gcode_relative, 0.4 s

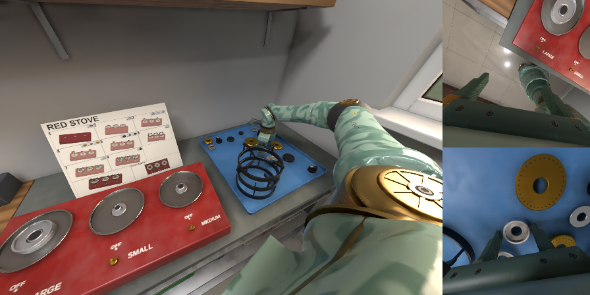R 434 -599 25, 0 0 -100, 39 -92 0, 60. L 357 354 295, 0 0 -100, 0 -100 0, 110. Base. Head -41 40. Camera 128 -56 532, 58 -50 -64, -65 -76 0

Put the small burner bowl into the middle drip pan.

T1 G91 G1 X-0.3 Y-1.1 Z-0.4 A0.0 B0.0 C0.0 S20.2
